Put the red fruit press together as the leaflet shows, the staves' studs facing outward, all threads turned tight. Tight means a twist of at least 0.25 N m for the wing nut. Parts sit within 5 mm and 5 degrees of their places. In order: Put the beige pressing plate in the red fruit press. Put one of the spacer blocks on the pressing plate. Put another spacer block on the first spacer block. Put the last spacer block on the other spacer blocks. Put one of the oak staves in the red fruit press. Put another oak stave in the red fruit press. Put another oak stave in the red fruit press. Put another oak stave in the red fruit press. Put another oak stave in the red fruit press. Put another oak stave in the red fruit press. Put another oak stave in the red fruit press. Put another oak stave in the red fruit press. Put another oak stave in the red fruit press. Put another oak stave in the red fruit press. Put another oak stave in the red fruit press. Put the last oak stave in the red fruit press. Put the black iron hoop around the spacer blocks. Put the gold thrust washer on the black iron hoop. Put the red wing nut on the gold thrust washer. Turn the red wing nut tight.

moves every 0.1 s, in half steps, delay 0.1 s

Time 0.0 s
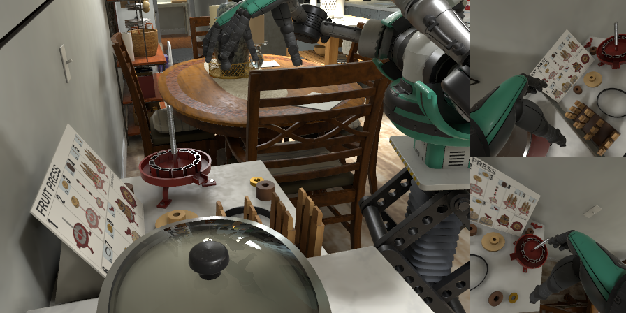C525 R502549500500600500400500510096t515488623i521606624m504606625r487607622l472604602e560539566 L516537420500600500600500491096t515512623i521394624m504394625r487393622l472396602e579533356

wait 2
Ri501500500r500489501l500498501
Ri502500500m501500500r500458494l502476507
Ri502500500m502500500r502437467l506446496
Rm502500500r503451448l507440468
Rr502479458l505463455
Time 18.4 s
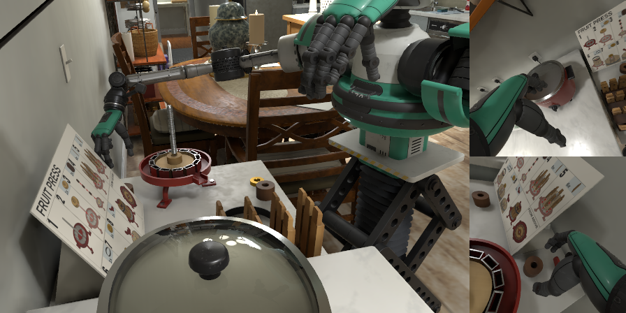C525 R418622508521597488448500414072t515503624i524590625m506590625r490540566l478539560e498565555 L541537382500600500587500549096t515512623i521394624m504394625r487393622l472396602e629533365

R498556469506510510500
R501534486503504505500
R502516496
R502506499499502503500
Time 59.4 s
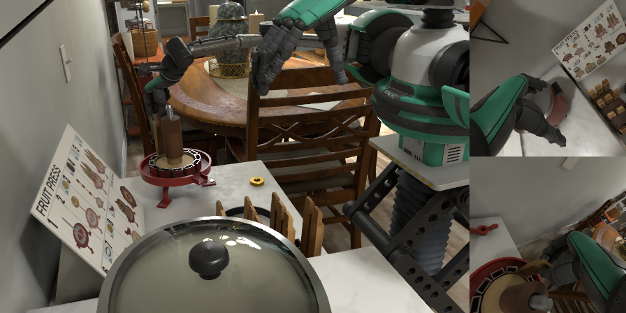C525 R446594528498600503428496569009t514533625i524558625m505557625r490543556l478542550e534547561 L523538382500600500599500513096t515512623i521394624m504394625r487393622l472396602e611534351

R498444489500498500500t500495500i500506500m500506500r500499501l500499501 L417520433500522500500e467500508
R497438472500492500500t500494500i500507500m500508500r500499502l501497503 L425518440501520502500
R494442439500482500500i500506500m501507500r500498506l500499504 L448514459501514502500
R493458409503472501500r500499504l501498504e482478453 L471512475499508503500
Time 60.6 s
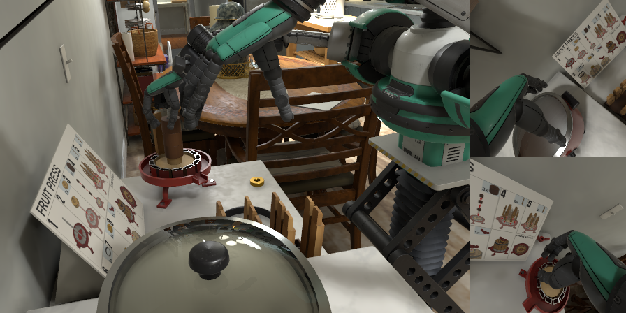C525 R461584476494600503403493525024t515527625i524566625m506566625r490540565l479539559e529542545 L506543368500600500600500498096t515512623i521394624m504394625r487393622l472396602e603535353

R564528395498472501500
R565526397498472501500e492508451
R566528396500472500500e495506447
R566528396500472500500e496508442
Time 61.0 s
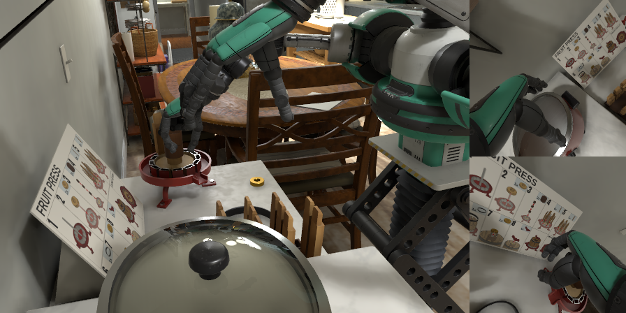C525 R475590453493600501400493505024t515527625i524566625m506566625r490540566l479539559e527544536 L506543368500600500600500498096t515512623i521394624m504394625r487393622l472396602e603535353

R567530398498472501500e498516441
R565528401498472501500e502512443
R558526413497476499500 L500498500
R547524430497480499500
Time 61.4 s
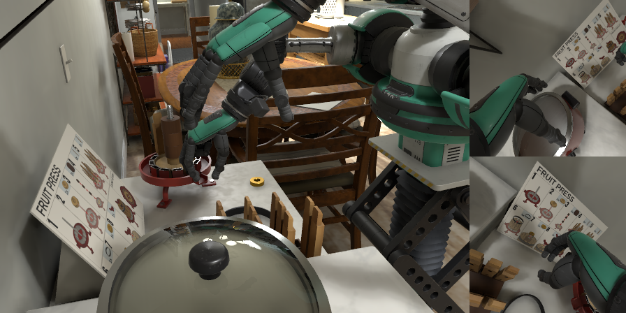C525 R489596431492600499402492484024t515527625i524566625m506566625r490540566l479539559e526547523 L506543368500600500600500498096t515512623i521394624m504394625r487393622l472396602e603535353

R529518458500488500500
R512512481
R502506496
hold
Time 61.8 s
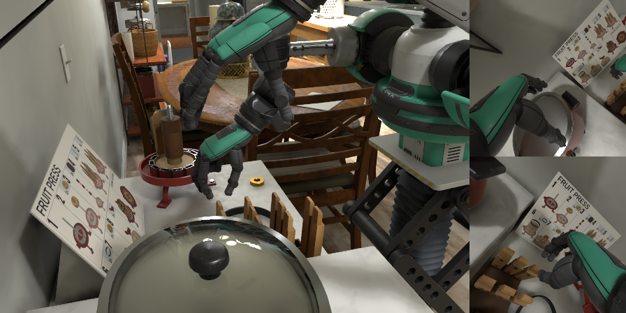C525 R494600423492600499403492477024t515527625i524566625m506566625r490540566l479539559e527549515 L506543368500600500600500498096t515512623i521394624m504394625r487393622l472396602e603535353

hold
hold
R501512502
R501526502498500501500
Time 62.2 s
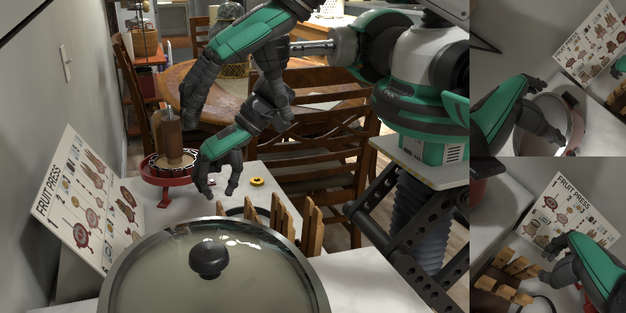C525 R494600423492600499403492477024t515527625i524566625m506566625r490540566l479539559e527549515 L506543368500600500600500498096t515512623i521394624m504394625r487393622l472396602e603535353

R499534503
R499536503
R498530501
R500522500t500504500i500498500m500498500e501504497
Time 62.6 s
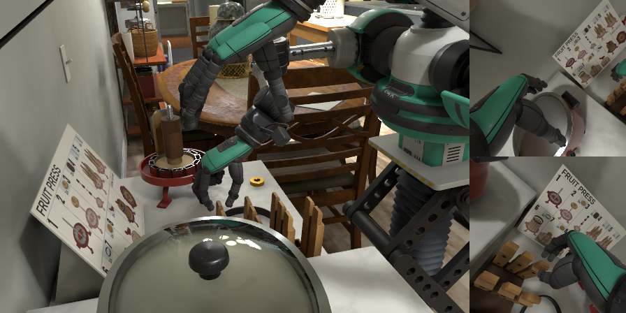C525 R494607423492600498403492477024t515527625i524566625m506566625r490540566l479539559e527553516 L506543368500600500600500498096t515512623i521394624m504394625r487393622l472396602e603535353

R500512500t500506500i500496500m500495500
R500504500i500496500
Rt500505500i500495500m500495500
Rt500505500i500495500m500495500
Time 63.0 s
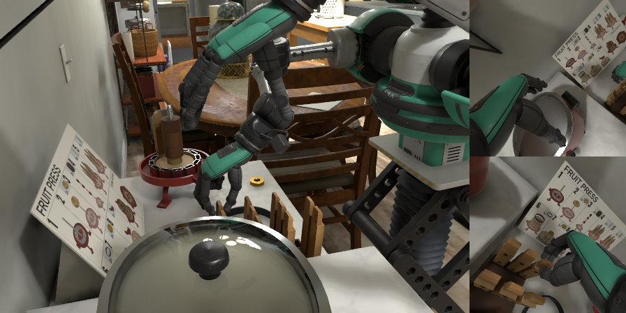C525 R494610423492600498403492477014t515533625i524562625m506562625r490540566l479539559e527553515 L506543368500600500600500498096t515512623i521394624m504394625r487393622l472396602e603534353

Rt500505500i500495500m500495500
Rt500505500i500495500m500495500
Rt500504498i500498499m500499499
Rt501512495i499496498m500496497r500500498l500501498
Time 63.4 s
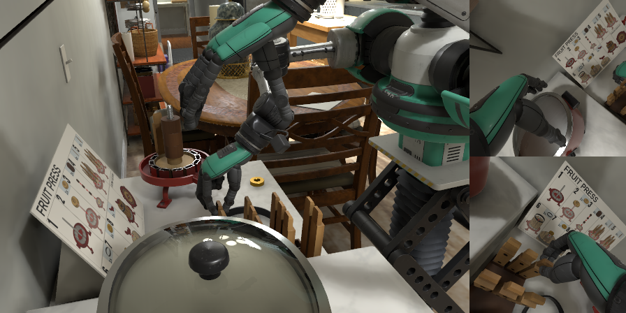C525 R494610423492600498403492477007t515535625i524557626m506557626r490540566l479539559e527553515 L506543368500600500600500498096t515512623i521394624m504394625r487393622l472396602e603534353

Rt502519493i498493497m500493496r500500497l501500497
R500496500t502520492i498491496m499491495r500500497l501500497
R503480501m499491496r500500497l501501497
R503458501r500500497l501500498
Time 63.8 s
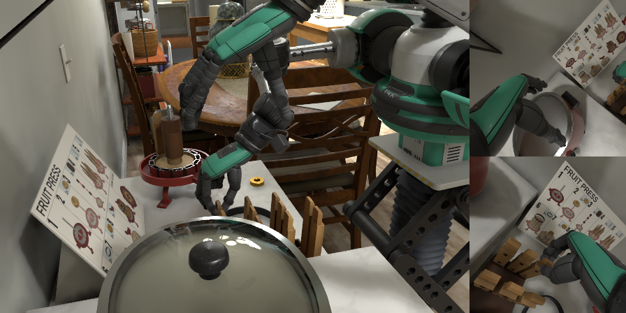C525 R494609423492600498403492477005t515538624i523558625m506558625r490540563l479539556e527553515 L506543368500600500600500498096t515512623i521394624m504394625r487393622l472396602e603534353

R503432505r500500497l500500498
R504414514502498499500i498490497r500500497l500500498
R499418542502490499500e495460551
R494432573500482500500r500501498l500501498e496464588
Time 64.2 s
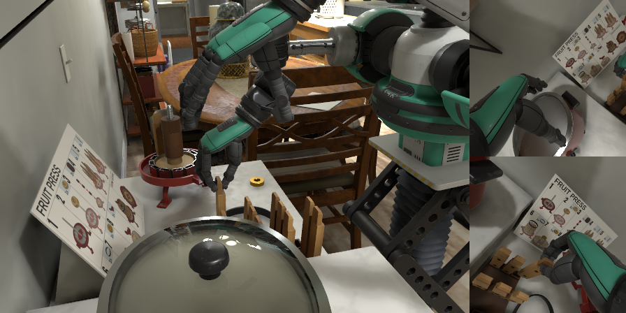C525 R495594425492600498403492475005t516538624i523558625m506558625r490540559l479540554e527548517 L506543368500600500600500498096t515512623i521394624m504394625r487393622l472396602e603534353

R489450604499476498500e503480624
R486466622501472497500e515492640
R484480627501470497500t501518493r499501499l500501499
R484486627501470497500
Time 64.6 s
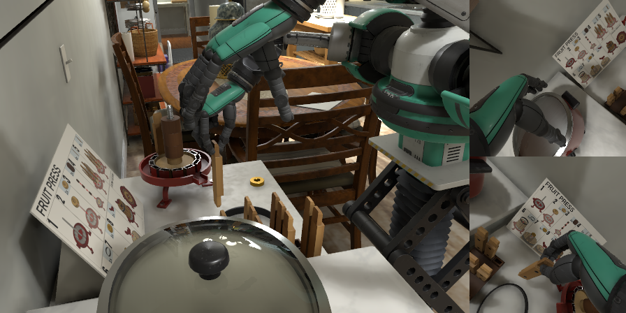C525 R492585448493600497409492458005t516538624i523558625m506558625r490541557l479541552e528543541 L506543368500600500600500498096t515512623i521394624m504394625r487393622l472396602e603534353

R482488627501470497500
R480490628502468496500r500501499
R480492628502468496500e567506598
R477494627501468497500
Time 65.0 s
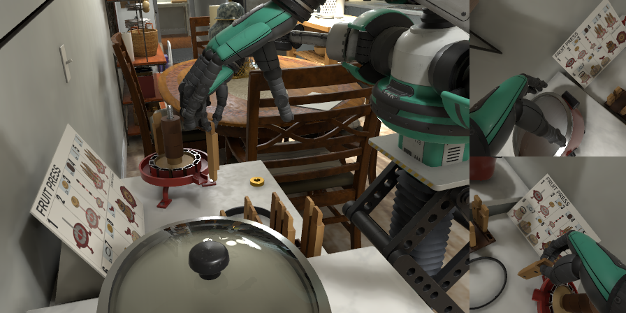C525 R488582475495600497421494439005t515538624i523558625m506558625r490542556l478541551e538546568 L506543368500600500600500498096t515512623i521394624m504394625r487393622l472396602e603535353

R474494626499468498500
R472498626501468497500
R463496622502466499500
R453500618502464499500
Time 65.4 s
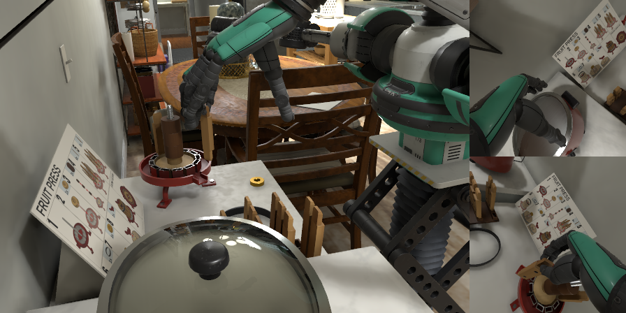C525 R483581502497600496438495422005t515538624i523558625m506558625r490542556l478541551e552548584 L507543368500600500600500498096t515512623i521394624m504394625r487393622l472396602e603534353

R440502612503462498500
R429504600503462498500
R430508578503466501500
R439510559503472501500e458496460
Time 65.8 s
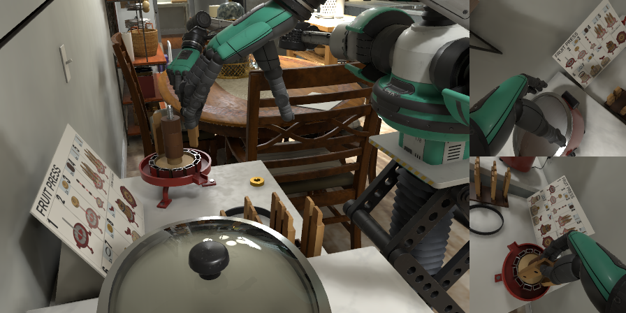C525 R469582525499600496461496408005t515538624i523558625m506558625r490542556l478541551e552550584 L507543368500600500600500498096t515512623i521394624m504394625r487393622l472396602e603534353

R463510536503482501500
R486506515
R498502504
hold
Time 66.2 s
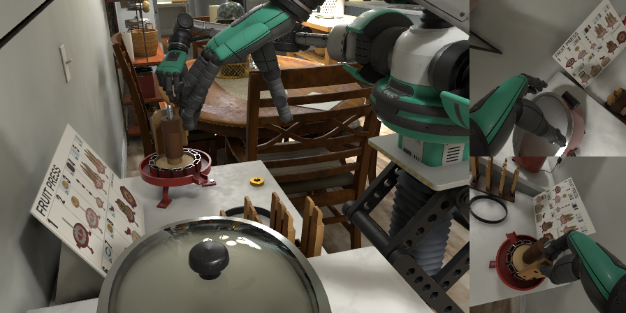C525 R462584532500600497471497404005t515538624i523558625m506558625r490542556l478541551e546550578 L506543368500600500600500498096t515512623i521394624m504394625r487393622l472396602e603535353

hold
hold
R499506498498498501500
R500514496498496501500
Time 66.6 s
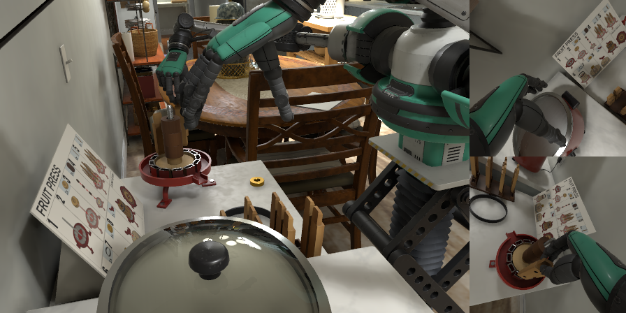C525 R462584532499600497471497404005t515538624i523558625m506558625r490542556l478541551e545550578 L506543368500600500600500498096t515512623i521394624m504394625r487393622l472396602e603535353

R501518497498496501500
R502518499
R501520502
R502526503498500501500
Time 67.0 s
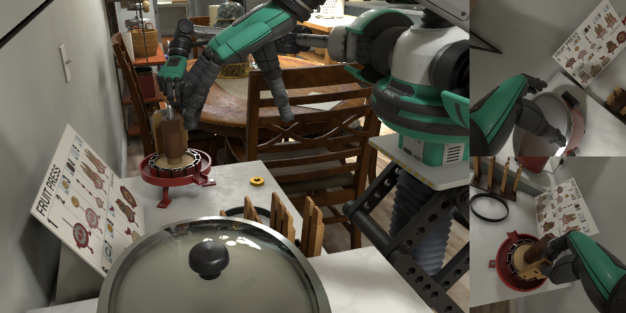C525 R462588531499600496474496404005t515538624i523558625m506558625r490542556l478541551e545551578 L506543368500600500600500498096t515512623i521394624m504394625r487393622l472396602e603535353

R503534501
R502536499500500500500
R501524497
hold
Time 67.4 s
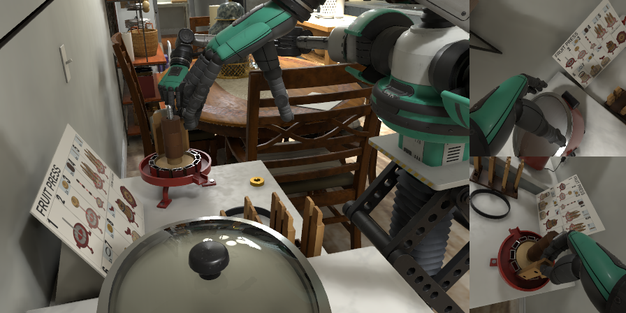C525 R463595531498600496473495404005t515538624i523558625m506558625r490542556l478541551e546553579 L506543368500600500600500498096t515512623i521394624m504394625r487393622l472396602e603535353

hold
hold
Rt501513496i499492497m500493497
R501502502t500504499i500497499m500497499
R501500502t500499500i500501500m500501500
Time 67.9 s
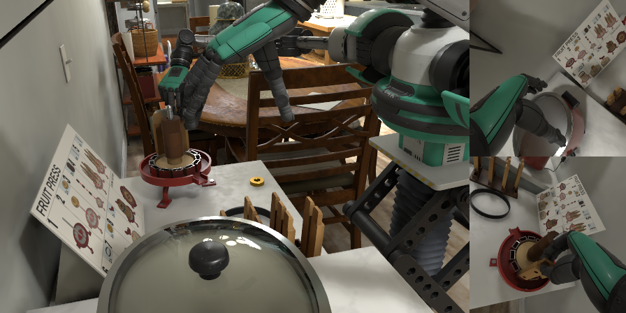C525 R463595531498600496473495404005t515538624i523558625m506558625r490542556l478541551e546554579 L507543368500600500600500498096t515512623i521394624m504394625r487393622l472396602e603535353

R500496500i500502500m500502500
R500482500t500499500i500502500m500502500
R502464499t500498500i500502500m500502500
R508450493500502500500t500494500i500505500m500505500r500499501l500499501
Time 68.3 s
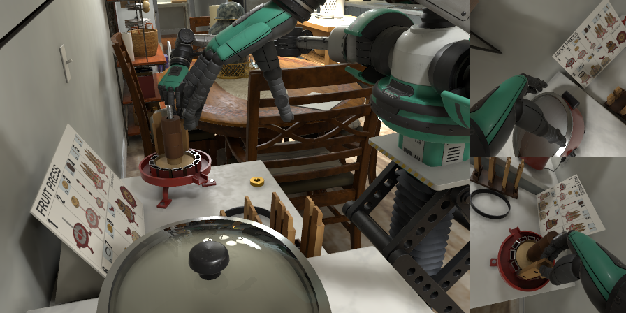C525 R463594531499600496474495404009t515536624i523560625m506560625r490542556l478541551e546553579 L506543368500600500600500498096t515512623i521394624m504394625r487393622l472396602e603535353

R515448482500506500500t500493500i500506500m500506500r500497503l500499504
R537462457500516500500t500494500r500499506l500499503
R560478432500526500500r500500505l501499506e541486538
R573494415500530500500r500499503
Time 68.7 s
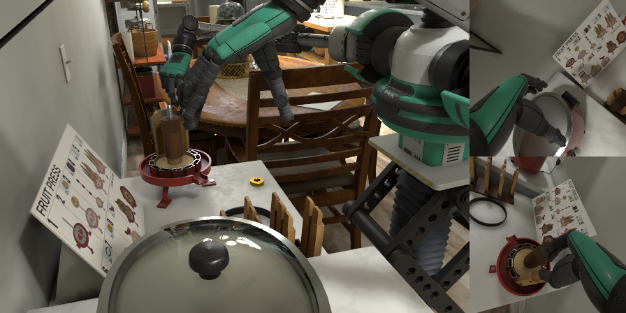C525 R466584527498600496468496405022t515529624i523566625m506566625r490540560l478540554e549551581 L506543368500600500600500498096t515512623i521394624m504394625r487393622l472396602e603535353

R574504405497532499500r500500502l501499504
R569512397497534499500r500500502
R562516392497534499500r500500502l500500501
R551516386498532501500r500500502
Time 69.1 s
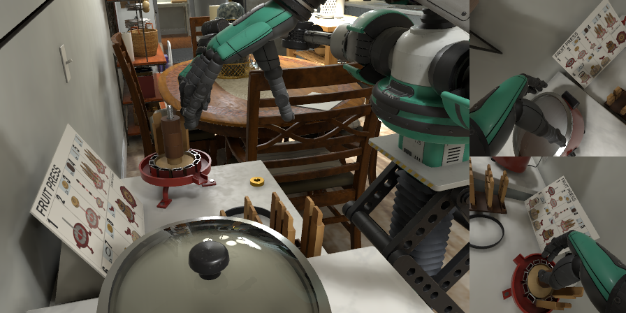C525 R482584507497600496446495416023t515528624i523566626m506566625r490540564l479539559e555549587 L507543368500600500600500498096t515512623i521394624m504394625r487393622l472396602e603535353

R546518385498532501500
R543518384498534501500e443490443
R541518383498534501500
R538518383498532501500
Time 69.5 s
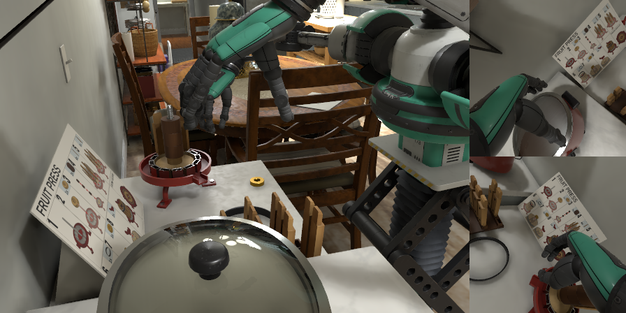C525 R492589482495600496428494431024t515528624i523566626m506566625r490540566l479539560e546549579 L506543368500600500600500498096t515512623i521394624m504394625r487393622l472396602e603535353

R536524384498532501500
R534520385498534501500e437498381
R535520382498532501500e447496371
R533520383500532500500e459502359
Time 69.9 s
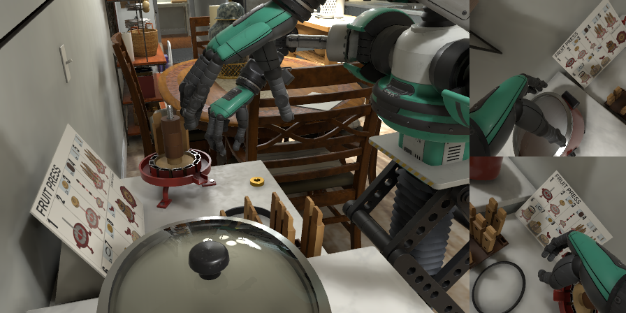C525 R500593457494600497413493450024t515528624i523566626m506566625r490540566l479539560e532549557 L506543368500600500600500498096t515512623i521394624m504394625r487393622l472396602e603534353

R533520386501532502500e475504355
R530520401499528503500e490508369
R525516420499520503500e501506400
R515514454498512501500
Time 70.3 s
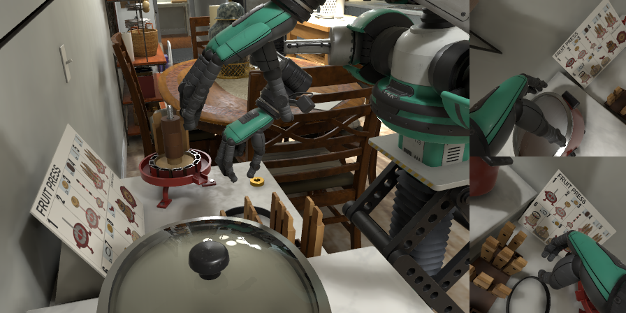C525 R507597433493600498404493471024t515528624i523566626m506566625r490540566l479539560e526549527 L506543368500600500600500498096t515512623i521394624m504394625r487393622l472396602e603535353

R505510481
R501506497
R500502500500500500500
hold
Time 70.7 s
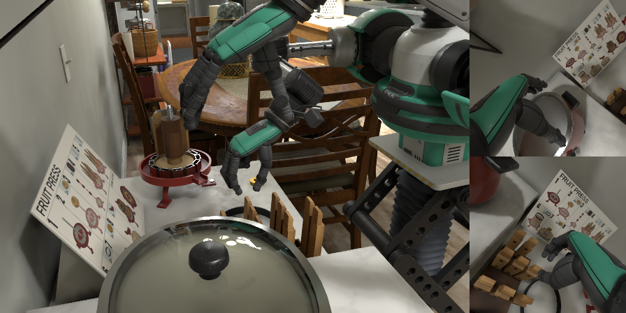C525 R509600427492600498403492477024t515528624i523566626m506566625r490540566l479539560e527551519 L506543368500600500600500498096t515512623i521394624m504394625r487393622l472396602e603535353

hold
hold
R501500502
R501506502
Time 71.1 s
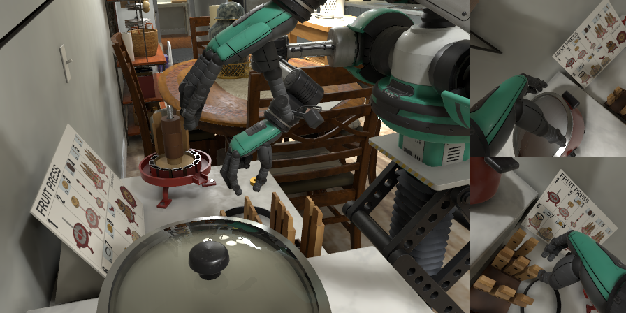C525 R509600426492600498403492477024t515528624i523566626m506566625r490540566l479539560e527551519 L507543368500600500600500498096t515512623i521394624m504394625r487393622l472396602e603535353

R503518501
R503528501
R503534501
R500534500
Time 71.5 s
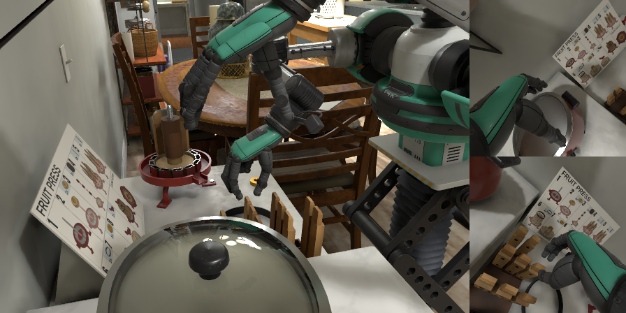C525 R509603427492600498403492477024t515528624i523566626m506566625r490540566l479539560e527552519 L506543368500600500600500498096t515512623i521394624m504394625r487393622l472396602e603535353

R498528501
R500518500t500505500i500495500m500495500
R500508500
Rt500505500i500494500m500495500
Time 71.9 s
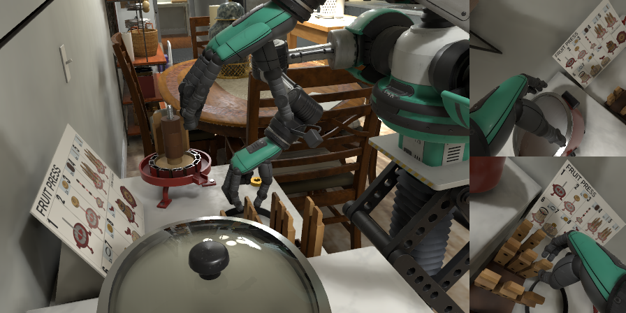C525 R509609427492600498403492477021t515529624i523565626m506565625r490540566l479539560e527556518 L506543368500600500600500498096t515512623i521394624m504394625r487393622l472396602e603535353

Rt500504500i500494500m500495500
Rt500504500i500494500m500495500
Rt500504500i500494500m500495500
Rt500499500i500497500m500495500
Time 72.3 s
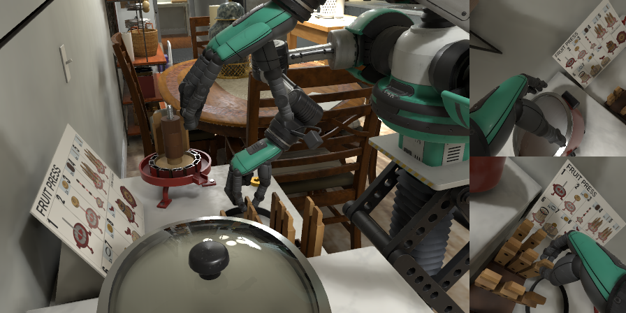C525 R509610427492600498403492477009t515534624i524558626m506558625r490540566l479539560e527556518 L506543368500600500600500498096t515512623i521394624m504394625r487393622l472396602e603535353

Rt500505499i500497499m500498499
Rt501513495i499494497m499496497r500501498l500500498
Rt502521492i498492496m499494496r500500497
R501490502t503521492i498491496m499492496r500500497l501500497
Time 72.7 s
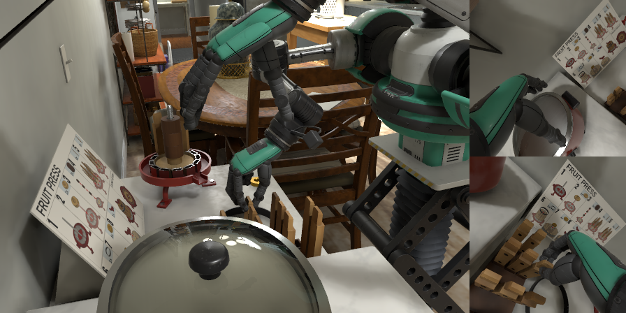C525 R509610427492600498403492477006t515535625i524555626m506556625r490540565l479539559e527556518 L506543368500600500600500498096t515512623i521394624m504394625r487393622l472396602e603535353

R503472501i498490496m500491496r500500497
R504446502r500500497l501501498e498468501
R503420505r500500497l501501498
R496410521r500500497l500500498
